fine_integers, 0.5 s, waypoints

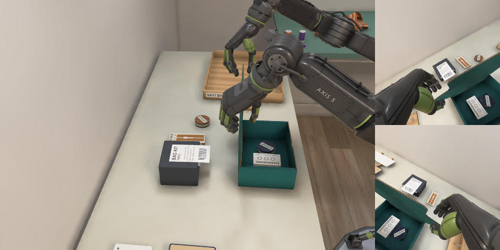R 620 -212 246, -18 27 -94, 98 -3 -20, 24, tips 15 27 124, 21 66 126, 4 66 125, -13 67 122, -27 69 110. L 642 48 248, -22 -23 -95, -97 14 19, 25, tips 15 -27 125, 21 -66 125, 4 -67 125, -12 -67 122, -28 -69 109. Base. Camera 738 767 748, 5 -81 -58, -100 -3 -4
61958,-21206,24629,-20473,-19254,-795,2413,1490,2724,12447,2090,6631,12559,365,6643,12522,-1282,6705,12167,-2743,6918,10951,64158,4784,24834,18739,-21060,388,2486,1459,-2666,12465,2097,-6630,12514,406,-6675,12525,-1244,-6723,12175,-2759,-6913,10914,0,0,0

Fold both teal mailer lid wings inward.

62033,-21313,20863,-20473,-19250,-795,1705,1490,3224,12447,2090,6031,12559,365,6143,12522,-1282,6205,12167,-2743,6418,10951,64098,4699,20965,18734,-21058,380,1785,1459,-3266,12465,2097,-6230,12514,406,-6175,12525,-1244,-6223,12175,-2759,-6413,10914,7,-13,1
